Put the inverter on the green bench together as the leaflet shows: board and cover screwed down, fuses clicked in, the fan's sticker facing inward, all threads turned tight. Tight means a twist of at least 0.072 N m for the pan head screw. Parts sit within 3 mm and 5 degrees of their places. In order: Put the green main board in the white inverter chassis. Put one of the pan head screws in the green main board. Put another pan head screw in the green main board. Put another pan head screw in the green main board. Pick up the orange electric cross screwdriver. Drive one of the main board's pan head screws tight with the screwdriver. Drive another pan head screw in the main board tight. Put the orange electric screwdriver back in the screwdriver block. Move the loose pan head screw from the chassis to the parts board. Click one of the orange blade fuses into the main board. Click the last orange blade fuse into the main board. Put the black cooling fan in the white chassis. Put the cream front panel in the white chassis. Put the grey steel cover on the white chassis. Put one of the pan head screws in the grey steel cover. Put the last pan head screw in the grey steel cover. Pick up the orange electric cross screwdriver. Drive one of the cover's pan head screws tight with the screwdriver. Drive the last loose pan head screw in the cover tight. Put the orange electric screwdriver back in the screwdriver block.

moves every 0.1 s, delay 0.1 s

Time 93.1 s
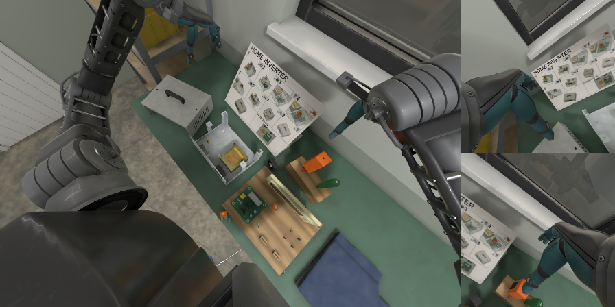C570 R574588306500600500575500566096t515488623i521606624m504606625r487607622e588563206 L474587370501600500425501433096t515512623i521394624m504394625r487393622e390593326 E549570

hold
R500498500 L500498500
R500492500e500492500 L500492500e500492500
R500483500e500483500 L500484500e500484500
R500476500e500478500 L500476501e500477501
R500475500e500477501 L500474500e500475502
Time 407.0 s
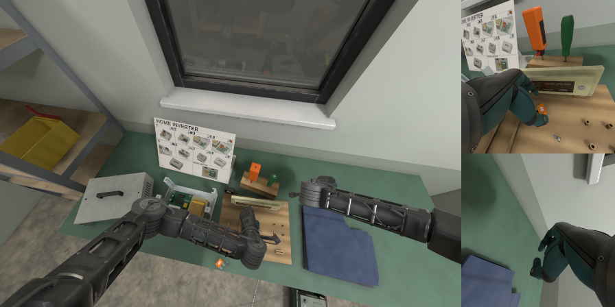C559 R605663300560575471543500590008t518530607i518563608m506543574r490540566e620573241 L527691281532594513537500407032t515486625i515421625m506457574r490460566e434630271 E511559

hold
hold
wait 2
L500501500t500495500i500504500
L499503501t501482497i502517497m500500498r500500498
L499505501500499500500t501493499i501506499m500499500r500500501
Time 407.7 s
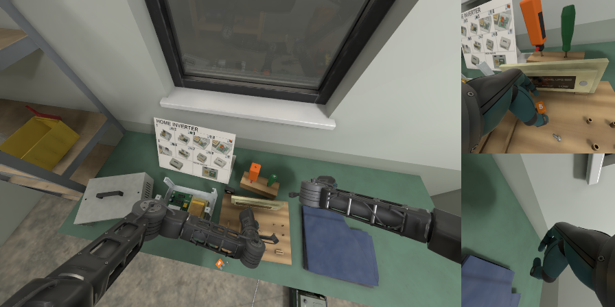C558 R605663300560575471543500590008t518530607i518563608m506543574r490540566e620573241 L527694281532594513537500407031t515485625i515422625m506457574r490460566e434631270 E511559

L498506502t502481496i502517496m500500498r500500498
L499505502500499500500t500506501i499493501m500500501r500500501
L498505502500499500500i499493502
L499506501500499500500
L499506501500499500500t499505501
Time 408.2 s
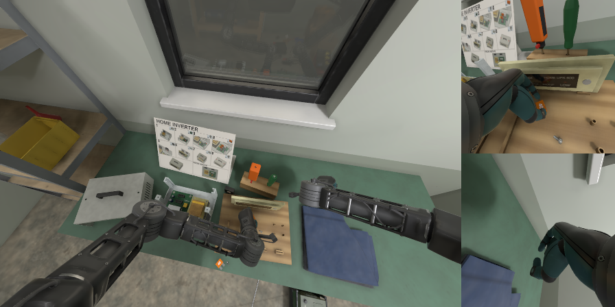C558 R605663300560575471543500590008t518530607i518563608m506543574r490540566e620573241 L526696282532594513538500408018t516476624i516429625m506457573r490460565e434631269 E511559

L499505501
L500504501
L500504500
L500504499
L500504500
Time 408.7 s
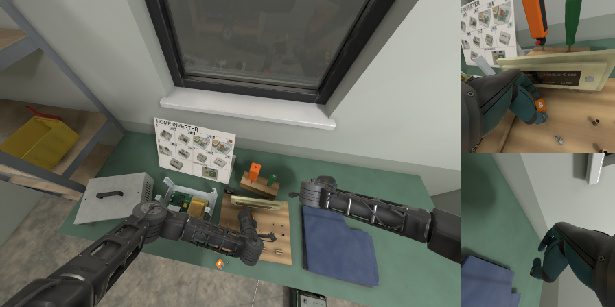C558 R605663300560575471543500590008t518530607i518563608m506543574r490540566e620573241 L525699282531594514539500408024t515481625i515426626m506457574r490460566e434632268 E511559

L500500500
hold
L500500500
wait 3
Lt500495500i499504500
Lt500493500i500506500
Li500506500
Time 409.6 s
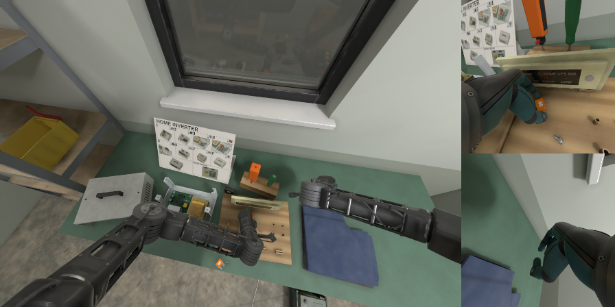C558 R605663300560575471543500590008t518530607i518563608m506543574r490540566e620573241 L525699282531594514539500408022t515479625i515428626m506457574r490460566e434632268 E511559

Lt500494500i500507500
Lt500495500i500506500
Lt500498499i500503499
Lt500492498i501508498m500500499r500500499
Lt501486496i502514496m500500497r500500497
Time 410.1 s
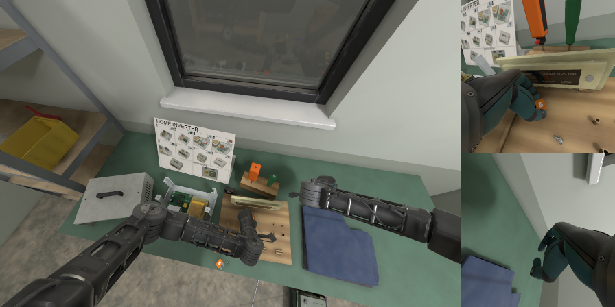C558 R605663300560575471543500590008t518530607i518563608m506543574r490540566e620573241 L525699282531594514539500408014t515474625i515433626m506457574r490460566e434632268 E511559

Lt501489497i502510497
Lt501492498i501507498m500500497r500500497
L500501500m500500497r500500497
Lm500500497
Li501508498m500500497r500500497
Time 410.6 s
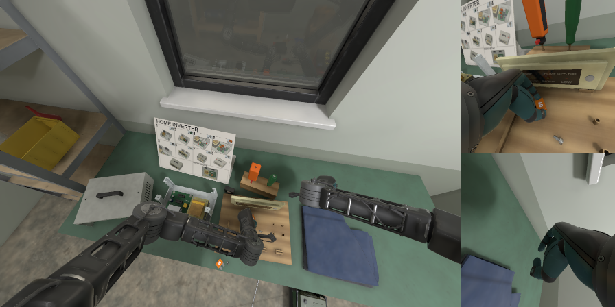C558 R605663300560575471543500590008t518530607i518563608m506543574r490540566e620573241 L525700282531594514539500408013t515473624i515434625m507456569r490460561e434632268 E511559

Lm500500497
Lm500500497r500499497
Lm500500497
Lm500499498
Lr500498499
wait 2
L500498500
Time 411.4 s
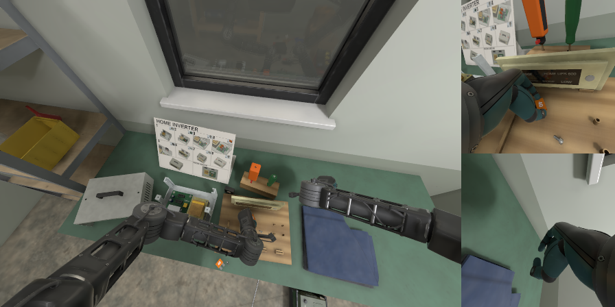C558 R605663300560575471543500590008t518530607i518563608m506543574r490540566e620573241 L525700282531594514539500408014t515473624i515434625m507456564r490457557e434632268 E511559

L500494500
L500490500
L500488501
L500487500
L500487500
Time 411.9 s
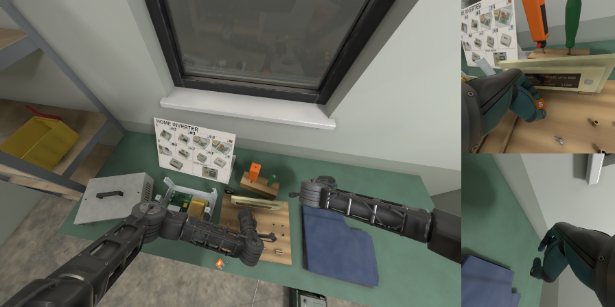C558 R605663300560575471543500590008t518530607i518563608m506543574r490540566e620573241 L525696282531594514539500408014t515473624i515434625m507456564r490457556e433632269 E511559

L500491500
hold
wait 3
Ri500501501m500500501
Rt500496506i499507509m500501509
Rt500482516i499521516m499508528
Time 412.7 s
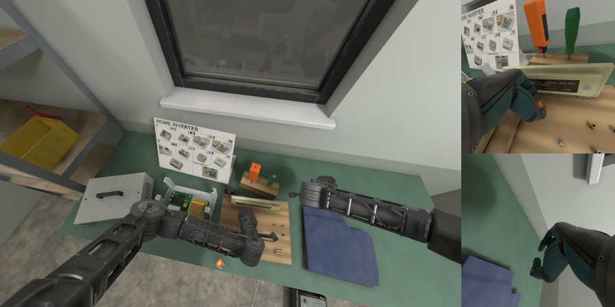C558 R605663300560575471543500590008t518530607i518563608m506543574r490540566e620573241 L525692282531594514539500408014t515473624i515434625m507456564r490457556e433631269 E511559

Rt500467517i501534515m498535546
Rt500467510i506533506m500557540
Rt499476501i506519499m501547522
Rt497488498i505507498m502528503
Rm501513499
